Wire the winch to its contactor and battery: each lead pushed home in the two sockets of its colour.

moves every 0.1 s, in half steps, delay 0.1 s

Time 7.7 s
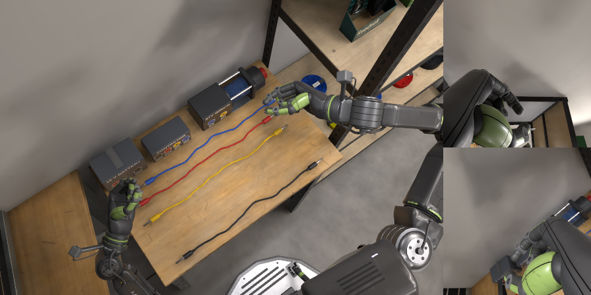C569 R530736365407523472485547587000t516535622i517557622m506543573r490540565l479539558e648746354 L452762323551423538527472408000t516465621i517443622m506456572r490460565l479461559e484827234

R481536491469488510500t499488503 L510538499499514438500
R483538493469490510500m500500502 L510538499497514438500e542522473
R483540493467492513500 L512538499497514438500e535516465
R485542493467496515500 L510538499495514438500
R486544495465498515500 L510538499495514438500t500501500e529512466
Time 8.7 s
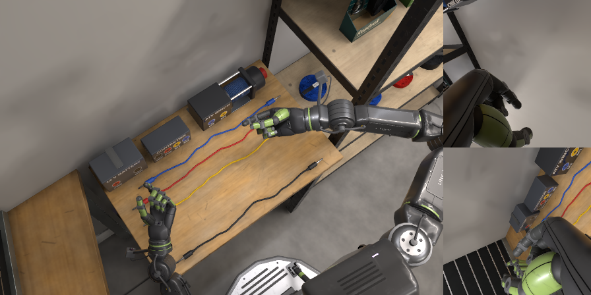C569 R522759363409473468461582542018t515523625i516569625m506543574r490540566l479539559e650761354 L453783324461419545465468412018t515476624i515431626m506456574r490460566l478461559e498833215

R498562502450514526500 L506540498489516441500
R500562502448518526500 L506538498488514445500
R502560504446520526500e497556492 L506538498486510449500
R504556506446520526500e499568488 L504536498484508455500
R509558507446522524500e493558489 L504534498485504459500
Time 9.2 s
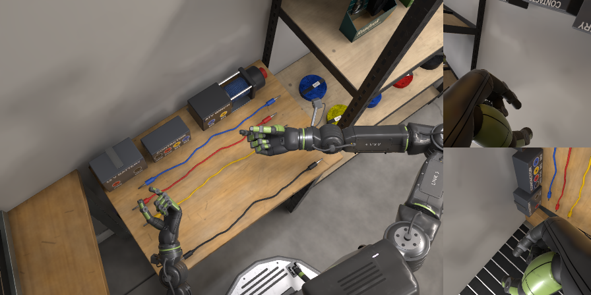C569 R523777367419442507442581505018t515523625i516569625m506543574r490540566l479539559e650774352 L454797325432457560441484421018t515476624i515431626m506456574r490460566l478461559e484826203

R508554505446522524500e489546493 L504532498485500461500
R509552507446524524500 L504532498485498465500
R511550509448526524500 L504530500485496467500
R513548509448528522500 L502526502486492469500
R513546511448528522500 L502526502484486471500
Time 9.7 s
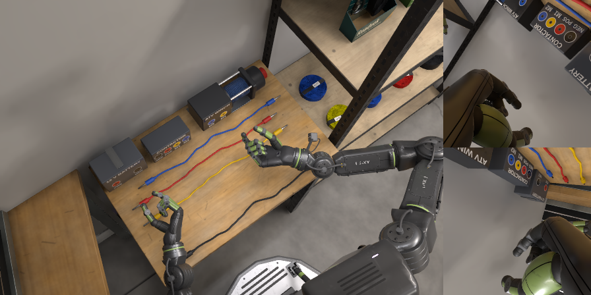C569 R526790371438440550425564485018t515523625i516569625m506543574r490540566l479539559e647787350 L454806325422488561439493421018t515476624i515431626m506456574r490460566l478461559e475820202

R513542511448528522500 L504526502484482473500
R515542513450530522500 L506524502486480473500
R515540513449532520500 L504522502486478473500
R515538515449534520500 L502522504486474475500
R513536515452534522500e467536493 L502522504488472477500
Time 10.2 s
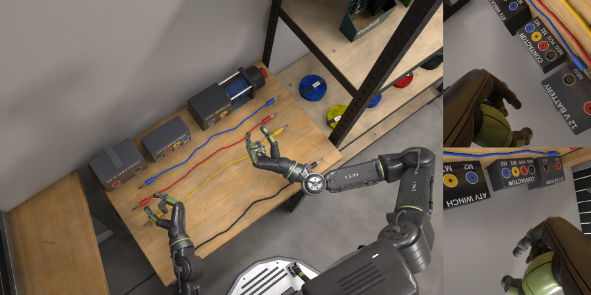C569 R531803376469465588409538483018t515523625i516569625m506543574r490540566l479539559e640798347 L454815325413517546453496412018t515476624i515431626m506456574r490460566l478461559e477824212

R513534517454536522500e463534493 L502522504490468477500
R515534517454538522500 L502520506490466475500
R518532519456540522500 L500518506492464475500
R518532521458540521500 L500520504494462476500
R516530521458542523500 L500520504498460478500e545510565
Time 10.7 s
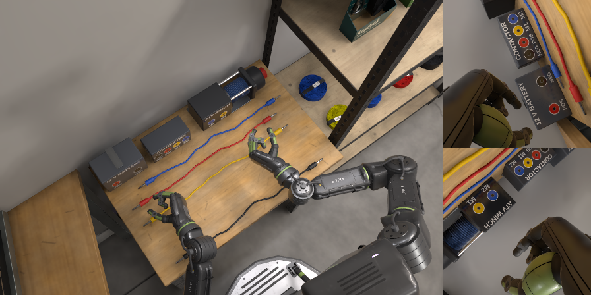C569 R537816383510509599401513509018t515523625i516569625m506543574r490540566l479539559e630808344 L455823326410543511485495401018t515476624i515431626m506456574r490460566l478461559e490831230

R516530521460544525500 L500518504500460478500e521498561
R518530521462544525500 L498518506500460478500e499488558
R518528523464546523500 L498520504502458480500e488482555
R518528527466548523500 L498518504505456482500e486480551
R520528526470548524500 L496518502509456481500e488478549
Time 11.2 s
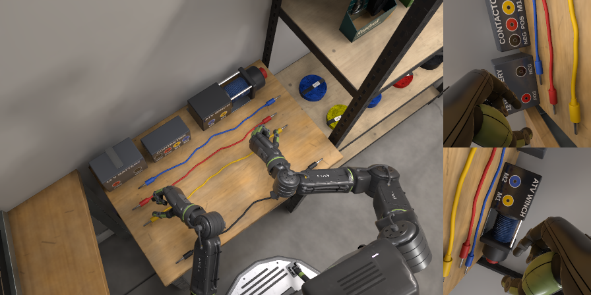C569 R543825388540545580410501544018t515523625i516569625m506543574r490540566l479539559e619815340 L455829326421559481520496402018t515476624i515431626m506456574r490460566l478461559e491828245

R522528524474548524500 L496516502511458483500e493482543
R520526523476546522500 L498514502511460487500e509488539
R518522521479542520500 L498512502511464489500
R516516519485534515500 L498510500509470491500
R511510509493520509500 L498506498506484496500
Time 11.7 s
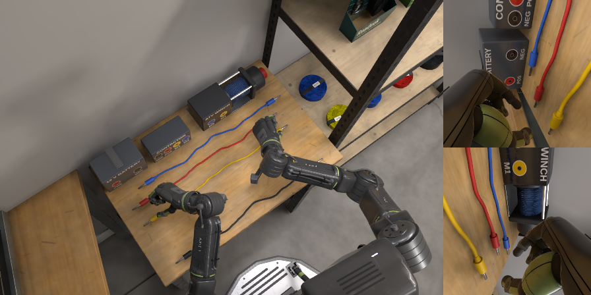C569 R549834394555570545437500578018t515523625i516569625m506543574r490540566l479539559e609818337 L455834327441571461554499416018t515476624i515431626m506456574r490460566l478461559e493825255

hold
hold
L502498496500500500500
hold
hold
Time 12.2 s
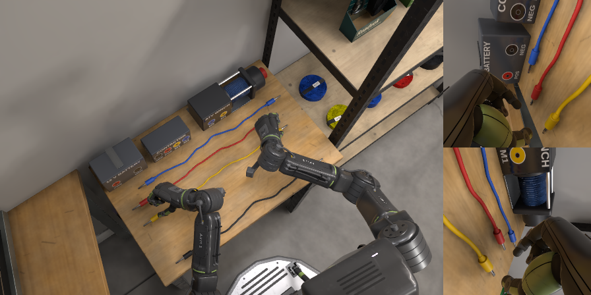C569 R550836394556573541441500581018t515523625i516569625m506543574r490540566l479539559e609818337 L455835327444572460558500419018t515476624i515431626m506456574r490460566l478461559e494825255

hold
R500496498
R500494498 L500496496
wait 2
L500498498
hold
R502502498t500505499i500498499 L498504496t500497499i500504499
R506514502t501514497i501489498m500500498r500500498l500500498 L493516491t501491498i501510498m500500498r500500499l501500499
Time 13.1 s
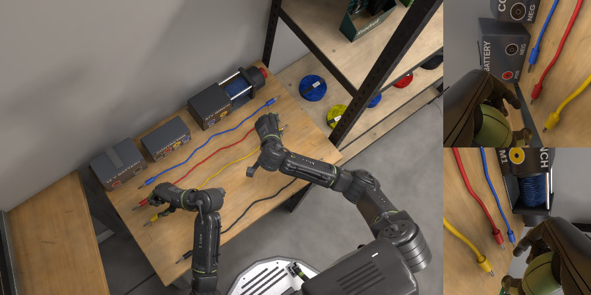C569 R550835394555573541441500581017t515524624i516569625m506543574r490540566l479539559e609818337 L455835326444572460558500419017t515476624i516432625m506456574r490460566l478461559e494825255

R512530505t500506499i500496500m500500499r499500500l501500500 L489532483502498498500t500496499i500504499m500500499r499500500l501500500
R514544505498500500500t501513497i501488497m500500498r500500498l500500498 L486548479t501491498i501509498m500500498r500500498l500500498
R514548503t500493501i499505501m500500501r500500501l500500501 L488552481t499504501i499495501m500500501r500500501l500500501
R508540501500500500500 L493542487
R504528500t499490502 L495528492t499506502
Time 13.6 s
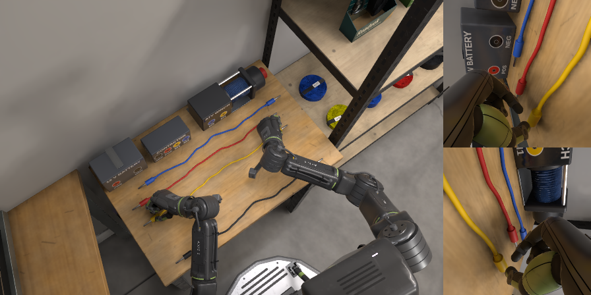C569 R553845396556573540441501581005t516532623i516562624m506543573r490540565l478539559e613820334 L452846323445573460559500419008t516470623i516437625m506457573r490460565l479461559e494828248

R500514500 L498516496e488498495
R500506498 L500506498e484494499
hold
Ri500502501 Li500499500
Lt502501500i500498500
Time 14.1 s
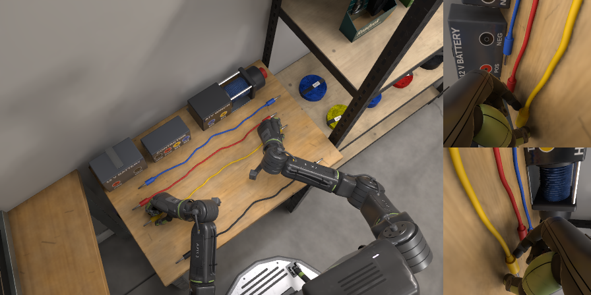C569 R553848396556573541441500581014t514526624i515566625m506543574r490540566l478539559e613821334 L452848322444573460559501419014t514474624i515433625m506456574r490460566l479461560e492827247

Rt501499501i500503501
Rt501504500i500496500 Lt501495500i500503500
R502502498t501505500
Rt501506500i501495500 L500502498
R502502498t501505500i501494500 Lt502495500i501504500
R502502498t501505500i501494500 Lt502495500i501504500
Rt501505500i501493500 Lt501495500i500505500
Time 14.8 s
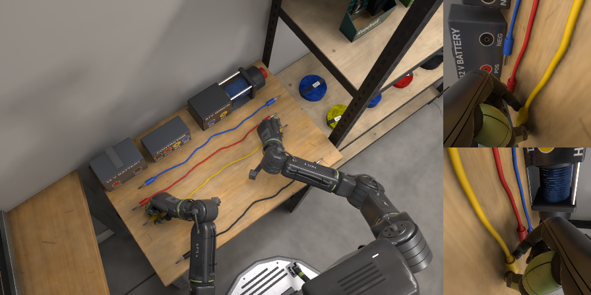C569 R552848396555573541441500581007t515532624i515564626m506543574r490540566l478539559e612821334 L451848322444573460559501419008t514469625i515435625m506456574r490460566l479461560e492827247

R504496498498500500500t500505500i501491499 L502494496500500498500t501495500i500506500
R504482496498496500500t500501500i501493499 L502482496500504498500t501495500i501506500
R504460496498486500500t501511496i502486495m500500499r500500499l501500499e521486516 L502460496500514500500t501496499i501505499
R502438494498472500500t502521492i503480492m500500497r500500497l501500497e538476525 L504438496500528500500t501487495i502513495m500500498r500500498l500500498e462490481
R501424492498460500500t502520493i503483493 L508424497500540498500t502478491i503521491m500500497r500500497e452484476
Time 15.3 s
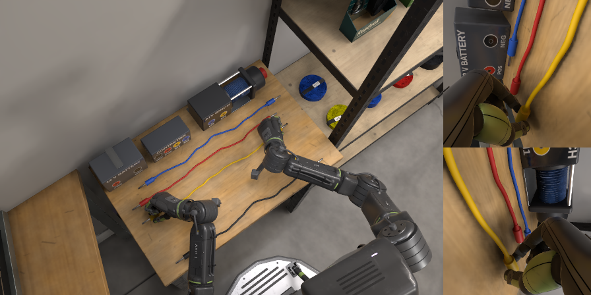C569 R553843396552573544435501576003t515533625i516559626m506543573r490540565l479539559e617818337 L452843322442573464552500415003t515465625i516438626m506456574r490460566l479461560e488827245

R497416492498454500500t502516495i503486495m500500497r500500497l501500497 L512418501500546498500t503473488i505525488m500500497r500500497l501500497e454482480
R489416493498450500500m500500497r500500497l501500498 L517418509500550498500t503473488i505526488m500500497r500500497
R483420493498450500500t502518493i503482493m500500497l501500498 L518422519498550498500m500500497r500500497l501499497
R475430494498450502500t502521492i503480492m500500497r500500497l500500498 L520432526498550498500m500500497r500500497
R470446496498450502500t502523491i503477490m500500497l500500498 L523446534500550496500m500500497r500500497l500500498
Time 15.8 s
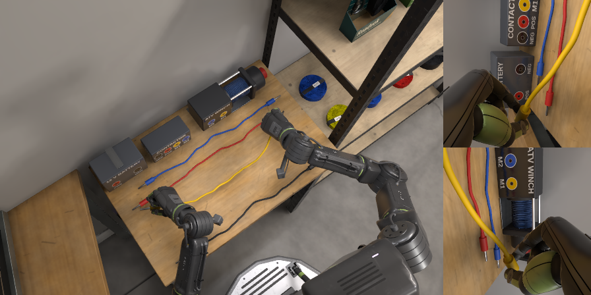C569 R548820395525574562407501536002t515535624i517559626m506544568r490540560l479539554e629808344 L456820328433574495505498400001t515464624i516439625m506456569r490460561l479460555e477821242

R465462495498450500500t503526489i504474488m500500497r500501497l500500498 L527464542500550496500m500500497r500500497l500500498
R461478495498450500500t504528488i501472486m500500497l500501498 L532480548500550498500
R455490494498450502500t507527488m500500497 L536490551500550498500m500500497r500499498l500499498
R451496492498450502500t508527488m500501498r499501498l500501499 L541496557500550498500
R451500490498450500500t508527488l500501499 L543502557500550496500
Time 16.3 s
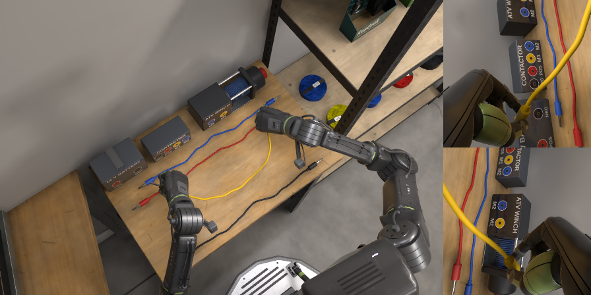C569 R537815394497575566400501494001t513535624i517559626m506544564r490541558l479540552e631800349 L464815341438575523463498407001t515464624i516439625m507456565r490459558l479459552e472815247

R453506492496450500500 L540508555500550496500m500499498r499499499l500499499
R455518494496450502500m500501499r500502499l500501499 L534518553502550496500
R457534495498450502500 L530536550500550498500
R462556499498456500500 L524558544500544498500r500499499
R462580503498466500500 L520580545502534498500
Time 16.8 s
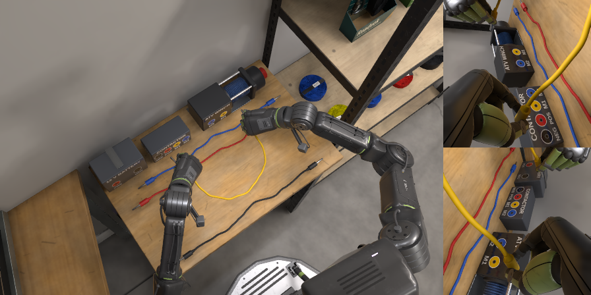C569 R522823393466577554416500446002t515535624i516559626m506545562r490543556l478542550e624799352 L475823359459577549423499437002t515464624i516439625m507455563r490458556l478458551e470811252

R466584505500478502500t505524490i504476489 L513584539502520498500
R474568504t504516495i502484494 L508570529
R484544503t504519493i503482493 L505546518500502500500
R492524501t502517494i503484494 L503526508
R496510500t501514496i502487496 L498510502
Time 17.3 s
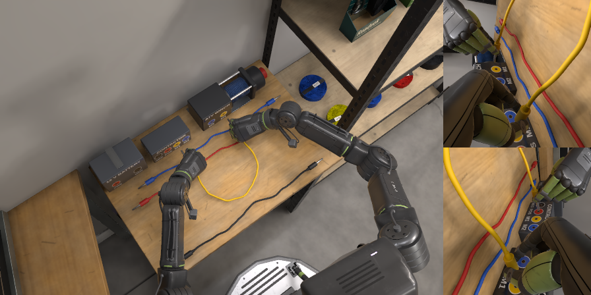C569 R516839395460577550421499438003t518534624i516559626m506545562r490543556l478542550e617804350 L477839367464577553417500444002t515464624i516439625m507455563r490458556l478458551e475813256

L498502498
hold
Rt500514495i502486495
hold
R500496498 L500498500
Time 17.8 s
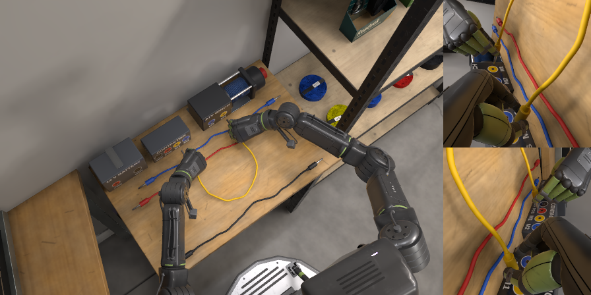C569 R516840395460577550421500438003t517534624i515560626m506545562r490543556l478542550e616804349 L477840367464577553417500444002t515464624i516439625m507455563r490458556l478458551e475813256

R498496502 L496496504
R497496510500500498500 L493496511498496498500
R495496516498498498500 L489496515496492496500
R491496517498498498500 L487494519496494496500
R487496517 L485494519
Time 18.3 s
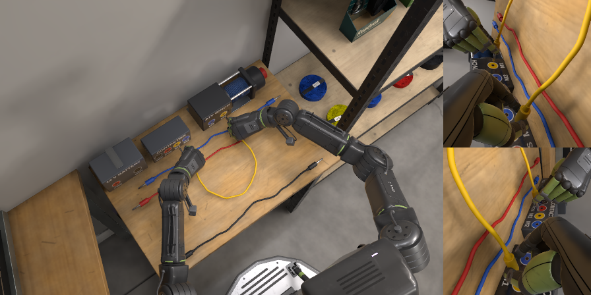C569 R514840399461578549422500438003t517534624i515560626m506545562r490543556l478542550e613803351 L475840371464579549419500441002t515464624i516439625m507455563r490458556l478458551e475811261

R489496515 L489496515
R493496509 L493498509
R496496504 L496496504500498500500
R498496500 L498496500
L500498498500500500500
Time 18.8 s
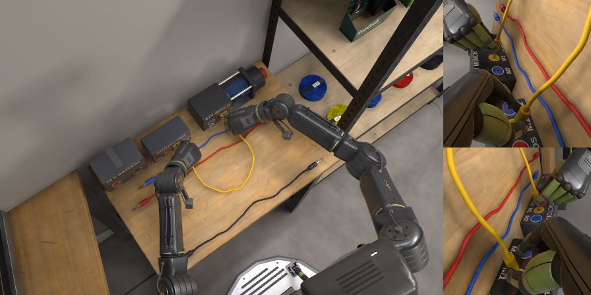C569 R512840402461578549422500438003t517534624i515560626m506545562r490543556l478542550e609802351 L473840374463579549420500440002t515464624i516439625m507455563r490458556l478458551e476809264

hold
hold
Rt500514495
hold
R500498496
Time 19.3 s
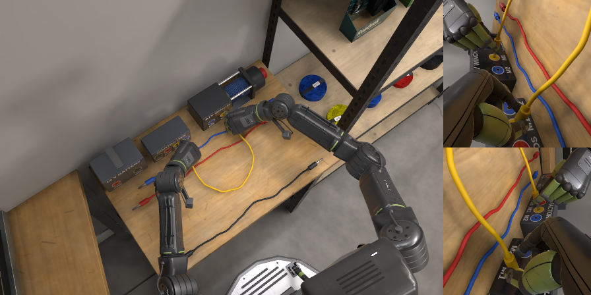C569 R512840402461578549422500438003t516534624i515560626m506545562r490543556l478542550e609802351 L473840374464579549420500440002t515464624i516439625m507455563r490458556l478458551e476809264

hold
hold
hold
R498496500t500518493i503481493 L498496500t505464481i507535481r500499500
R494496504t501520493 L494496504t506462479i508536479
R492496507i504480492 L493496509i508537479
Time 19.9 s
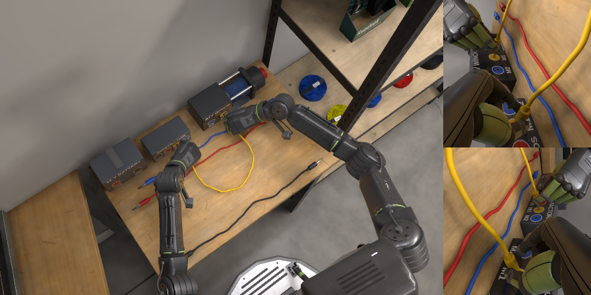C569 R512840402461578549422500438003t516535624i515560626m506545562r490543556l478542550e608802352 L472840374464579549420500440001t515463624i516440625m507455563r490457556l478458551e476808264

R493496509 L493496509
R493494511t501523491i504476490 L491496509
R491496509t501527488i503472487 L489496509
R492498505t501531486i503469484
Rt502534483i504465481
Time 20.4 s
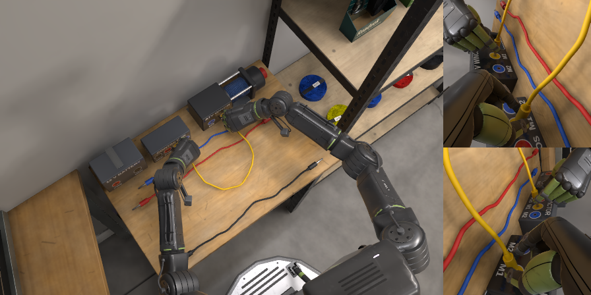C569 R511840404461578549422500438002t517535624i517559626m506545562r490543556l478542550e605801352 L471840376464580549419500441001t516463624i516439625m507455563r490457556l478458551e476806266

Rt503537480i506462478
Rt504539479i507461477
hold
Rt502530486i505469484 Lt502471486i506529486
Rt501511496i502489496 Lt501489497i502511497
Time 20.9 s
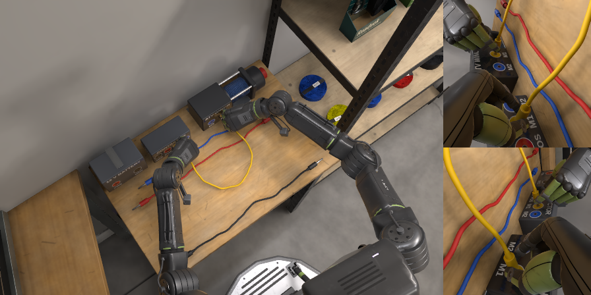C569 R510840404461578549422500438002t517536624i516559626m506545562r490543556l478542550e605801352 L471840376464580549419500441001t516463624i516439625m507455563r490457556l478458551e476806267

R498496500t500499500i500501500 L498498498t500501500i500499500
R504498494t500497500i500503500 L502498494t500503500i500497500
R509498485t499495500i499504500 L509498485t500504500i499495500
R520500470t499493500i499507499m500499505r500498504l501498502 L522498470t500509500i500493500m500501505r500502503l501502502
R529500462t499494500i499505499m500499504l501498505 L529496460502500502500t499507500i499496500m500501504r500503504l500501503
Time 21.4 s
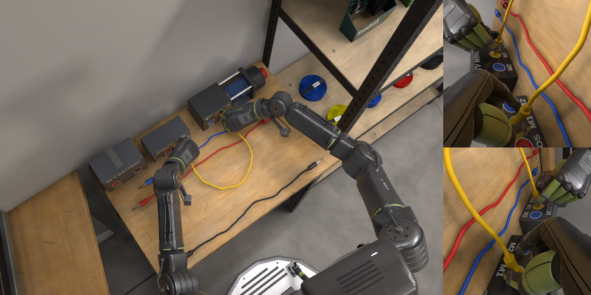C569 R512840401461578549422500438010t516530624i516565626m506545563r490543557l478541551e609802351 L473840374464579549420500440010t516469624i515434625m507455564r490458557l478459552e476809263

R522498472t499497500m500499507r500498507l500499504 L522498470t499504500i500499500m500501507r500502506l500502506
Ri499500500m500500506r500500504l500499506 Li500502500m500502505
Rm500500503r500500504 Lm500502504l500500503
Rm500500502r500500502l501500504 Li500501500m500501503r500500502l501500502
Ri500499500m500500502r500500502 Lr500500502
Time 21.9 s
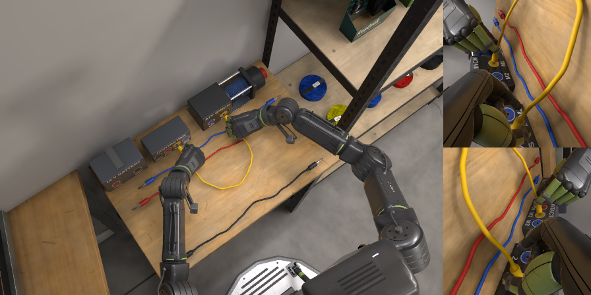C569 R515840398461578549422500438014t515527624i515568625m507544571r490541564l479539559e613803350 L476840370463579549420499440013t515473624i515433626m507458571r490460563l478460558e476811260

Lr500500502
Rm500500502r500499501 L502494496m500499501r500500502l500500501
R502496496m500500502r500499501 L502496496
Lm500499501
Lm499499501
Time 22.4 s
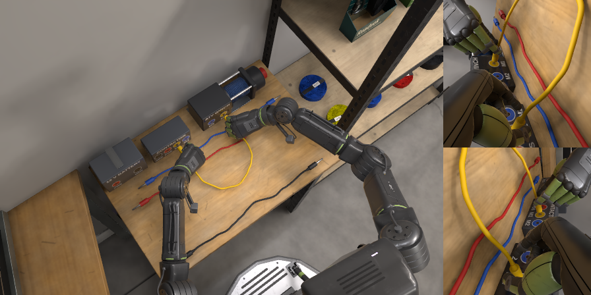C569 R515840398461578549422500438014t515527624i515567625m507544574r490540566l479539560e613803350 L476840370463579549420500440014t515473624i515433626m506457573r490460566l478461559e476811260

hold
Lm500499501
R500498498t499504500i500495500 Lt500495500i500505500
R498500498 L498500498
R498502498t500504500i501495500 Lt500495500i500506500
R498500498t500503500i500495500 L498498498t500496500i501506500
Rt500503500i500495500 Lt500496500i501506500
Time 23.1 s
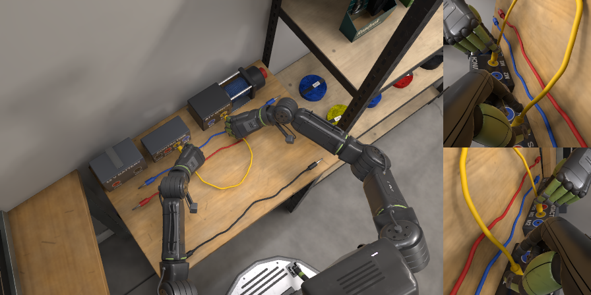C569 R515841398461578549422500438007t515531624i516562625m507544574r490540566l479539560e613804350 L476840370463579549420500440006t515468624i515439626m507456574r490460566l478461559e476811260

R500496498t500503500i500495500 L500498498t500496500i501506500
R498498500t500503500i501495500 L498498500t500496500i501506500
R494498504t500503500i501495500 L494498504t500495500i500501500
R493498509t500503501i500499500 L491498509t500498500i500504499
R491498511t499500500i500497499 L489498511t501483494i503520493m500500498r500500499l500500499
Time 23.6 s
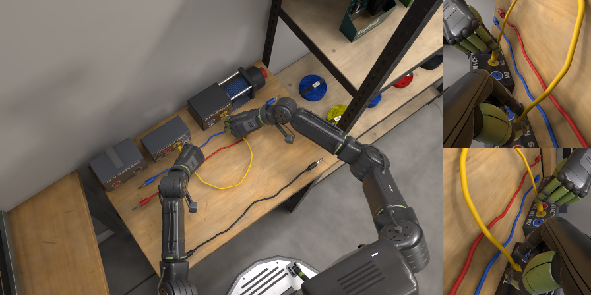C569 R514841399461578549422500438000t516535624i516556626m507544574r490540566l479539560e611803351 L475840371463579549420500440000t516464625i516443626m507456574r490460566l478461559e476810261

R489498515500500500500t500514495i503483493m500500499r500500499l500500499 L487496513500500500500t503469485i507534483m500500497r500500497l501500497
R485498519t501529486i506469484m500500497r500500497l500500497 L483498517t504459476i508542473m500500497
R484498523t503538479i508462475 L479500520m500500497r500500497l501499497
R484498525i507462475m500500497r500500497l501500497 L476498522m500500497r500500497l501500498
R484498523m500500497r500500497l501501498 L474498524m500500497l500500498
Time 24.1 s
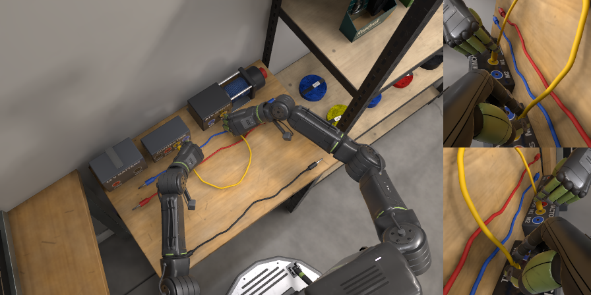C569 R512841401461579548422500437000t518539623i517552625m507544571r490540563l479539557e606802351 L475841372465580548419500441000t518463624i517446626m507456570r490460562l479460556e476808264

R484496521m500500497l501501498 L472498526i508541473m500500497r500500497l500500498
R487494519m500500497r500500497l500500498 L481500518
Lm500500497r500499497l500499498
R491492515m500500497r500501497l500500498 L485498511
R497492508 L490498503m500500497l500499498
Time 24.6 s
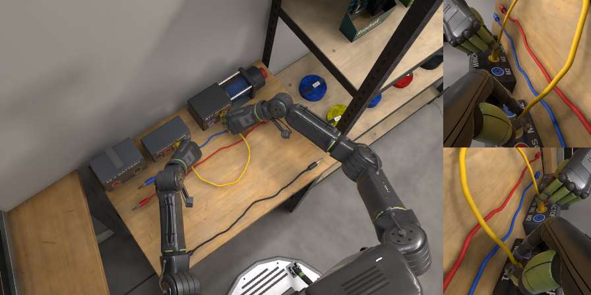C569 R512842402462579547422500437000t518539623i517552625m507544567r490540559l479540554e605802351 L473840374464580549419500441000t518463624i517447626m507456566r490459558l479460553e477807266

R502492500m500500497l500501498 L498498494m500499498r499499498
R505492492 L503496488
R507490487m500501498r499501499 L505496486
R507490489i508463476l500501499 Lt504463480i508539476m500500499r500498499l500499499
Rt503535480r500501499 L505492490t503472487i506532483m500499498
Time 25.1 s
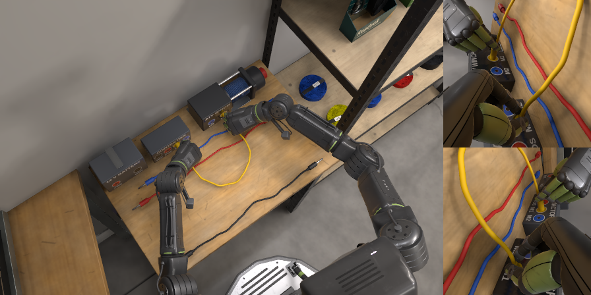C569 R512842402461579548422500438000t518539623i517552625m507545563r490542557l478541552e609803351 L473841374463579549420499441000t516461623i517446626m507455563r490458556l478459551e476809263

Rr500501499 Lt502474488i505529485
Lt503470486i506533482
R505488490t502531484i507466480m500500501r500501500 L505490490t503474488i506530485m500501501r500500501l500500501
R507482487t500514494i503485492m500499505r500499504l501499503 L505484490t501490495i502512494m500501505r500500503l501502502
R511466487500502500500t499492501i500508500m500497506r500498508l501498507 L507468483500498500500t500508500i499492499m500502510r500502507l501501505
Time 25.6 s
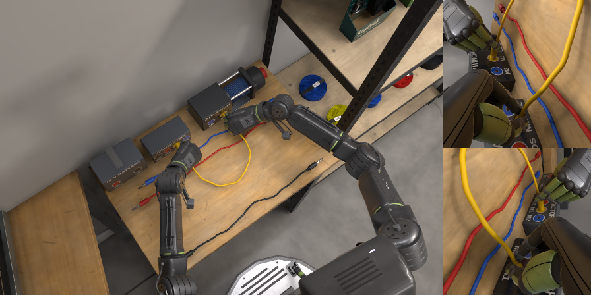C569 R512841402461579548422500438000t517540623i517553625m507545564r490543556l478542551e610803351 L473841373463579549420499440000t515461624i516446626m507455562r490457556l478458551e476809262

R519442486500506500500t498484501i498517500m500500506r500499506l500498505 L506444477502496500500t500515501i498485499m500501510l501502505
R525426488502514502500t498482502i497517500m499500506r500500503 L502432474504488502500t500517501i498485499
R526448498504526502500t499488501i498511500m500500503r500500502l500500502 L494450476502476502500t500510501i499490500m500500503r500500502e502506498
R519466509502534502500t500497500i500503500m500500502 L487468485500468502500i500497500r500500502l500500502e510510499
R517476513502538500500i500499500m500500502r500500502 L485476491502464502500r500500502
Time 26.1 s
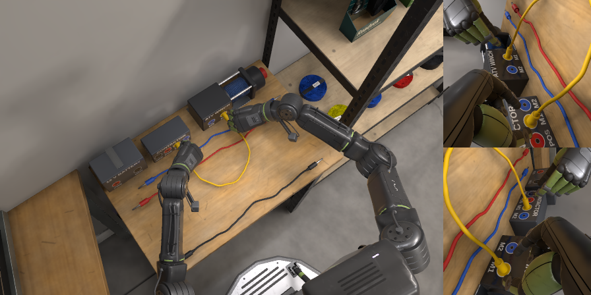C569 R518829400468577555413500450020t515523624i515571625m506543572r490541564l478539558e618800352 L473828368456578545428500431019t515477624i515429625m507456573r490459563l479460556e475810260

R521478514502538500500t500501500r500500502l500500501 L483478489504464504500r500500502l500500502
R525480510502538502500 L485480483504466504500
R527480512504538502500 L482480481502466504500r500501501
R527484514504538500500 L480484481502466504500l501501501e498496504
R526490518504538500500 L479490484502466504500e494494502
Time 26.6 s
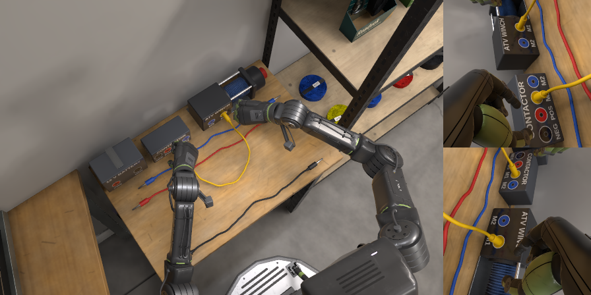C569 R526823406492576565401500487018t515524624i515570625m506543574r490541566l478540559e621802351 L467823364441575528458500409019t515477625i515430625m507456574r490459566l479461559e477812260

R524492520504536502500 L475492484504466504500e498496506
R526496520504536500500 L477496486502466502500e496492506
R526498520504538500500 L477498486502466504500e499492510
R526500520504538502500 L477502486502464504500e509498511
R526502520504538502500 L477504486504466504500
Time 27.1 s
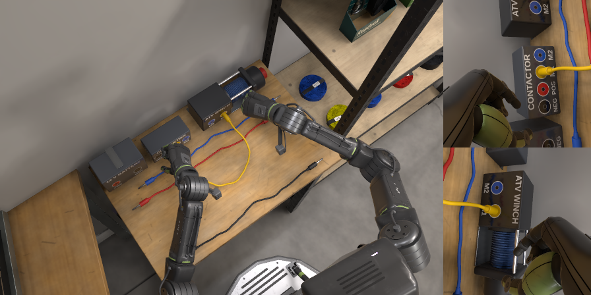C569 R533823412512574567402499519018t515524624i515570625m506543574r490541566l478540559e618806348 L461822360433573511486501401019t515477625i515430625m507456574r490460566l479461560e477811261

R524504520504538500500 L477506486504466504500
R522508520502538500500 L477510486502466504500
R522512520504536500500 L477512488502466504500
R520514519504536500500 L477514490502466504500
R517516517504538500500 L479516492502466504500
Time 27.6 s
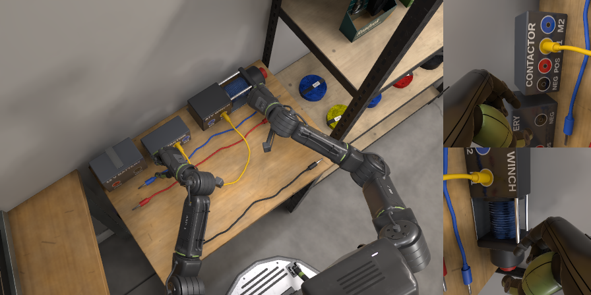C569 R541826418535572560415498552018t515524624i515570625m506543574r490541566l478540559e611809346 L454825356430571490519504402019t515477625i515430625m507456574r490460566l479461560e482812265

R515518517504538502500 L483518493502466502500
R513524513504534502500 L483526491502468502500
R513532513504530500500 L483534491502472504500
R509532509502522500500 L487534493502480504500
R504524504 L494524496
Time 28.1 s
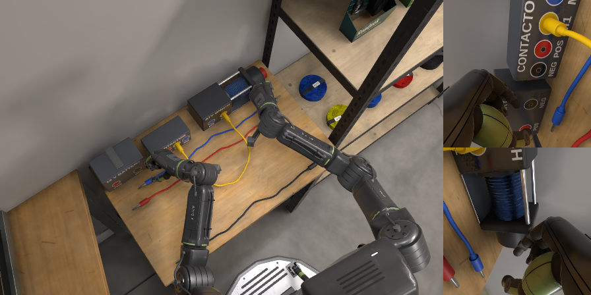C569 R546834422552571547437495577018t515524624i515570625m506543574r490541566l478540559e602811344 L449834354435570470547507412019t515477625i515430625m507456574r490460566l479461560e488811271

R502512498 L500512498
L500504496
hold
hold
R500498498
